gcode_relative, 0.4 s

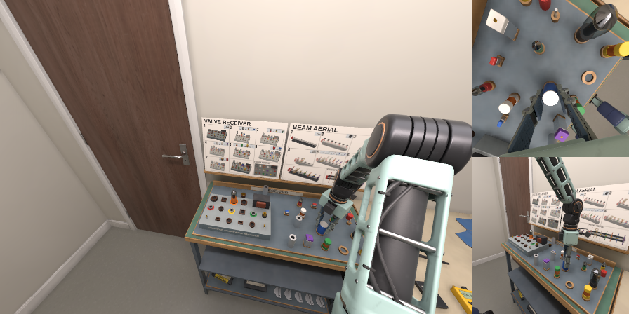R 500 -161 62, -1 0 -100, -71 -70 0, 31. Base. Camera 7 151 714, 82 15 -55, 18 -98 0

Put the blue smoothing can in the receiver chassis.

G91 G1 X-0.1 Y-0.1 Z9.6 A0.0 B0.0 C0.0 S21.7
